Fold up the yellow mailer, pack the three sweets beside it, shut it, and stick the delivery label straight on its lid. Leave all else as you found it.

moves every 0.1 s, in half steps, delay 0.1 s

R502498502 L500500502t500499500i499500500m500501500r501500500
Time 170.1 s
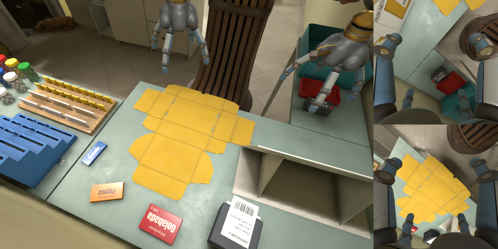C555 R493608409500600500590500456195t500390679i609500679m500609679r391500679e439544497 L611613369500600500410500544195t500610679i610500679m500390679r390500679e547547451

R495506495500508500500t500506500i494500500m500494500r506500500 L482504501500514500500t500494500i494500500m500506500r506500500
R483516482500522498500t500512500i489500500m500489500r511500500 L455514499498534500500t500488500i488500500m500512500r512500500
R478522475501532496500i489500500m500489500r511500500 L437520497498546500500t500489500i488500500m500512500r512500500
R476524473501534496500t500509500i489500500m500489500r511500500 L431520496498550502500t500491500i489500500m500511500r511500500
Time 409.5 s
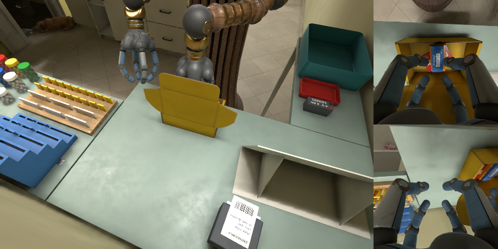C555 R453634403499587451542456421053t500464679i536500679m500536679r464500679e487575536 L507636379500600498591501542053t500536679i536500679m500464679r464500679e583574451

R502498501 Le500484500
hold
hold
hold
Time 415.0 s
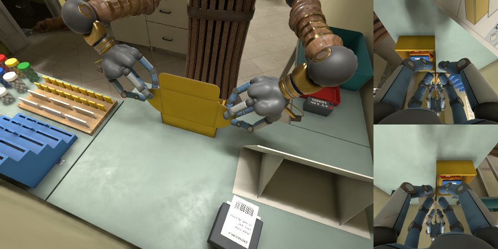C555 R466622369553582481578460547027t500477679i523500679m500524679r477500679e479574474 L537622344446582519531540414022t500521678i521500678m500480677r479500678e598565433

R506500501500504500500t500501500i498500500m500498500r502500500 L497500507500496500500t500491496i487500494m500513494r513500494
R503498505500526500500 L504498507500476500500t500501501i501500501m500499501r499500501
R505498513498548500500 L505498513500454500500t500501500i500500501m499500500r500500501
R508498519498556500500t500499500 L504496520498444500500t500499499i498500499m499503498r503500498
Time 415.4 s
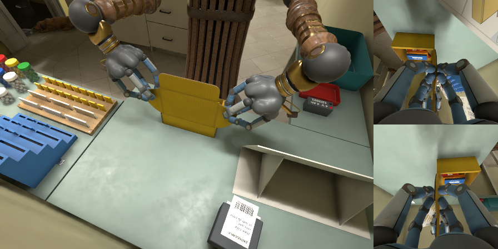C555 R468622369550583475584460537023t500479679i521500679m500522679r479500679e480575477 L536622345444582512542540419014t500518676i516500675m501485676r484500676e598567437

R510496520498558498500 L504496522498442502500t500495498i494500497m500507497
R512498520498560498500 L502498522500440502500i493500496m500507496r507500496
R514500520498564500500 L499500523500436500500t500495498m498507497r504500498
R520500518498566500500 L497500527500436500500i498500499
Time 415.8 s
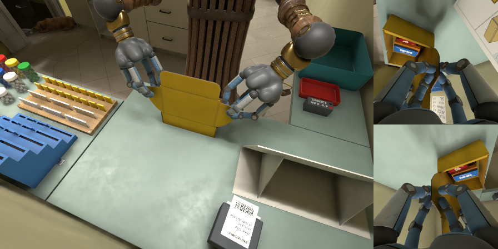C555 R469622372534582455592460497024t500478679i521500679m501522679r479500679e479577499 L536622349444582487573541445015t500519677i512500673m503484676r488500673e599574457

R524500519498566498500t500502499m499499500 L494502530500436500500i499500500m497506498r501499500
R528500519498564498500m498499500 L490502529498436500500t500496498i501500501m497505498r500499501
R529500514500562500500 L487500527498438500500t500497499i502500502m497503499r499499502
R530500508500562500500t500503499m498500500 L484500524500438500500m497502499r498500501
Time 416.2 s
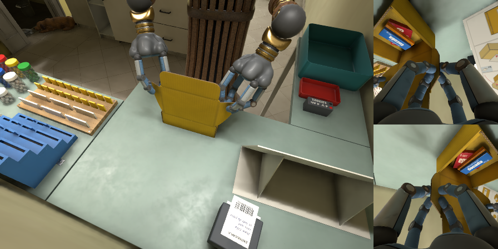C555 R473622376510582444580460455024t500477679i521500679m501521679r479500679e478576517 L535622353457582462590540484014t500519677i512500674m503485676r488500674e600577476

R529500504498562500500 L480502522500438502500t500498500i504500502m497500500r497500502
R529498500498562490500 L479502519504438509500t500499500i504500502m497498501r496500502
R526498499496560478500 L479500517510440518500i504500502r496500502
R524500497494558471500t500503499 L480502514513442526500t500501501i503500502m498497502r496500502
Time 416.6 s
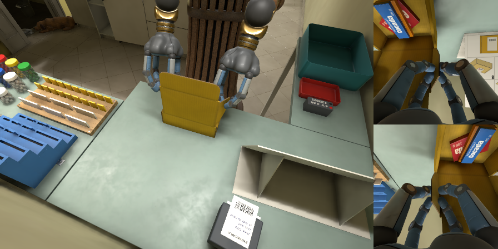C555 R478622376488582444549456425023t500478679i521500679m500521679r479500679e480575520 L532622357474581448585545527015t500519678i516500676m503484676r485500676e600577484

R524500495491554467500m500500499 L480502510517446531500i503500501
R519500494492548469500t500502499 L481502508515452532500i502500501m497497501
R517500494492542471500m500499499 L485500505512458526500t500501500r498500501
R513498495495534476500t500501499 L486500503510466520500
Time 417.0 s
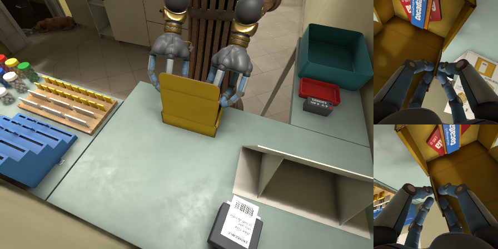C555 R482622375485582444506445417023t500480679i521500679m500522679r479500679e483576518 L528622359476582447557556561018t500519678i519500678m503482678r482500678e600577484

R509498496496524482500 L490500502508476517500
R502498500500496502500t500500499m499498500 L498500500500502500500
R497498505505466524500m499497500 L506500501490534480500t500501501i501500501
R491498508510446537500m498497500 L513500502485554466500m497499501
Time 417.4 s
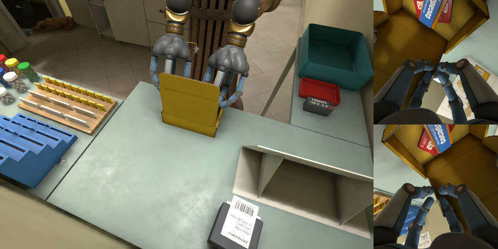C555 R483622374485582445498444417023t500480678i521500679m501522679r479500679e484576516 L527622359476582448550556566019t500519678i519500678m503480678r481500678e599577483

R486498511510438541500t500500501m499499500 L518498498482562461500
R480500510507436535500m500501500 L521498494483564467500m499501501
R477500509506436527500 L523500491487564476500t500501500i501500500m500499500r498500500
R476498505504436520500e471498508 L522498489491564484500
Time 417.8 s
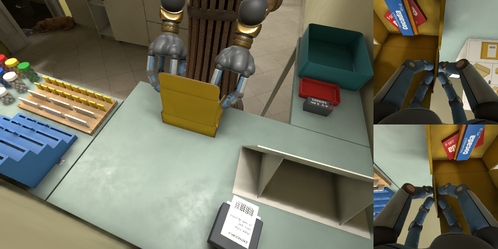C555 R480622376489582444550456425022t500479679i521500679m500520679r479500679e481576519 L531622358473582449585545527021t500520679i521500679m500480679r481500678e600577484

R478498502502436508500e458498503 L520498488494564493500t500501500
R482498500498448502500e467498497 L516498489498552498500r499500501
R488498500498472500500 L509498494500528500500
hold
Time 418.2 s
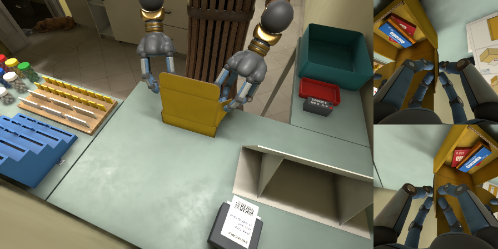C555 R476622376507582443578460452022t500479679i521500679m500521679r479500679e475575520 L534622356458582460591540488023t500521679i521500679m500479678r478500679e601577481

Rt500499500
hold
hold
hold
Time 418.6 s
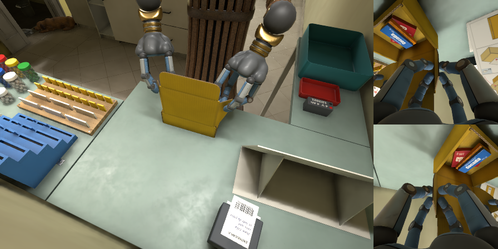C555 R476622376508582443579460453023t500479679i521500679m500521679r479500679e474575520 L534622356458582461591540487023t500522679i521500679m500479679r478500679e600577480

R501498504 L502498502
R501496504 L503498504
hold
hold
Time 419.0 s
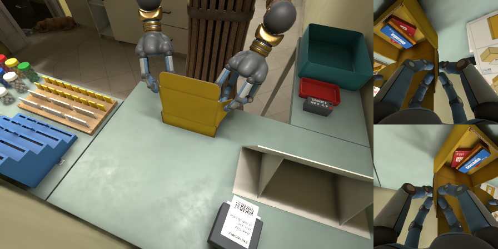C555 R476622377508582443579460453023t500478679i521500679m500521679r479500679e474575520 L534622356458582461591540487023t500522679i521500679m500479679r478500679e600577480

hold
R493498504500472500500t500496500i504500500m500504500r496500500 L509498496500528500500t500505500i504500500m500495501r496500500
R481498506500448500500t500491500i510500500m500510500r490500500 L519498492500552500500t500512500i510500500m500490501r490500500
R475498509500454500500t500486500i515500500m500515500r485500500 L525498491500546502500t500515500i515500500m500485500r486500500
R479498515500474500500 L528498498500528502500r488500500
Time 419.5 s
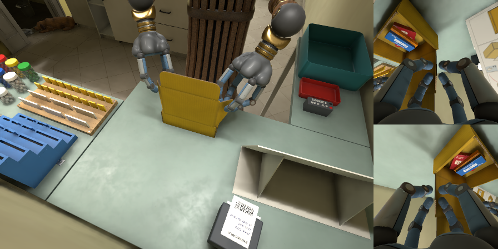C555 R474622377518582446586460469030t500475679i524500679m500524679r476500679e473575518 L536622355452582470587540470031t500526679i524500679m500475679r475500679e600577476

R478494531500488500500 L539492510500512500500t500505500
R475488546 L547488521m500497500
R469486555500496500500 L558486525500504500500
R466488554500494500500 L561488520500506500500
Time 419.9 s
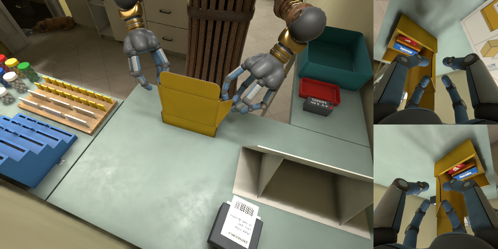C555 R469621383525582449590460480053t500464679i536500679m500536679r464500679e472575521 L543621357448582476582541459054t500537679i536500679m500464679r464500679e601577475

R480494533 L539492510500506500500
R494498509
hold
hold
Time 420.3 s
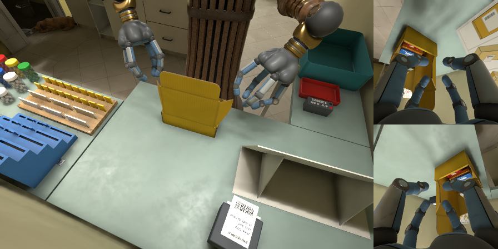C555 R465619390526582449590460482053t500464679i536500679m500537679r464500679e471573527 L551619360447582478580541456054t500537679i537500679m500464679r464500679e602577477

R507466505509518492500t500503500i497500500m500497500r503500500
R512432508517538484500t500506500i494500500m500495500r505500500
R513418505521548481500m500495500
R516420501523548481500t500505500i494500500m500494500r505500500
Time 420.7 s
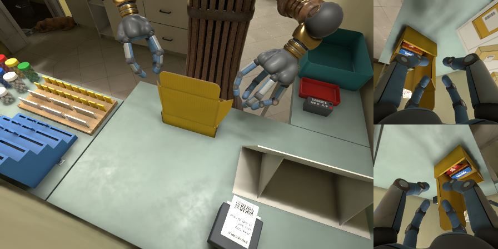C555 R465613391524584451584457468049t500466679i534500679m500535679r466500679e472574525 L551619359447582478580541456054t500537679i537500679m500464679r464500679e602577477

R521424492521546485500t500505500i494500500m500494500r505500500
R529430480520542490500t500505500i494500500m500494500r505500500
R536440466520536496500t500505500i494500500m500494500r506500500
R542450455518528500500t500505500i494500500m500494500r506500500
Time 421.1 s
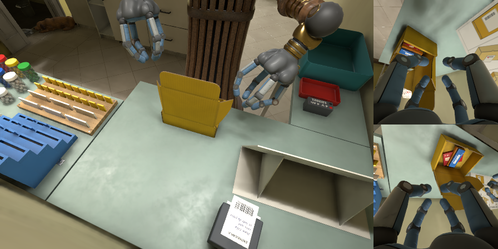C555 R469597389518588457562456435035t500473679i528500679m500528679r471500679e476576513 L551619359447582478580541456054t500537679i537500679m500464679r464500679e602577477

R547456450515524505500t500505500i494500500m500494500r506500500
R548460447513522505500t500506500i494500500m500494500r506500500
R550468447514520507500t500506499i494500499m500494499r506500499
R552476446512516508500t500506499i493500499m500494499r506500499
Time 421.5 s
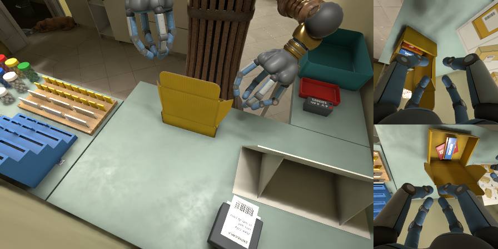C555 R478587378508593465549465420023t500479679i521500680m500521679r478500679e482577491 L551619359447582478580541457054t500537679i537500679m500464679r464500679e602577477

R557488448510510508500t500505500i494500500m500494500r506500500
R557498449508506509500t500504500i495500500m500495500r505500500
R559504451506504509500t500504500i495500500m500495500r505500500
R557510458506502507500t500505500i494500500m500494500r506500500
